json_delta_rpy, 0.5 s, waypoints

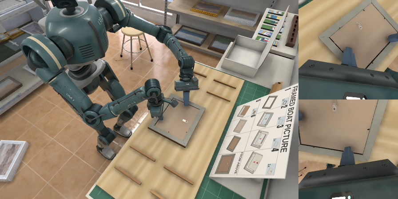R 515 -51 39, 18 7 -98, 38 -92 0, 0. L 584 92 39, 34 -46 -82, -81 -59 0, 0. Base. Camera 742 -495 792, -35 53 -78, 85 53 -2

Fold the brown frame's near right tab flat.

{"right": {"position": {"x": 4.3, "y": 1.0, "z": -10.9}, "rotation": {"roll": -2.3, "pitch": 6.3, "yaw": -0.1}}, "left": {"position": {"x": 0.0, "y": 0.1, "z": -6.0}, "rotation": {"roll": 0.0, "pitch": 0.8, "yaw": -0.1}}}
